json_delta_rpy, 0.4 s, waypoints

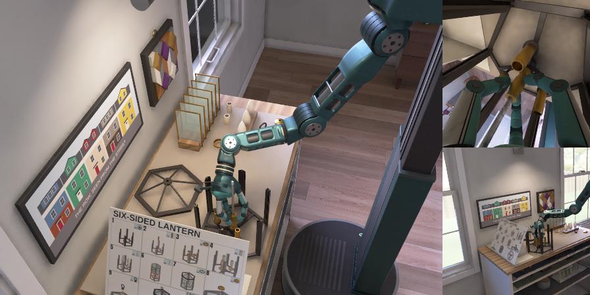R 424 337 921, -32 37 -87, -38 -90 -24, 28, tips 0 -20 153, 21 12 152, -20 11 153. Base. Camera 181 1146 2116, 22 -66 -71, -96 -29 -3

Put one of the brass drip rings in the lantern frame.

{"arm": {"position": {"x": -0.1, "y": 0.2, "z": 7.0}, "grip": 0.22, "thumb": {"thumb_x": 0.0, "thumb_y": -3.6, "thumb_z": 0.0}, "index": {"index_x": 0.1, "index_y": -0.2, "index_z": 0.7}, "middle": {"middle_x": -1.4, "middle_y": 1.1, "middle_z": 0.1}}}
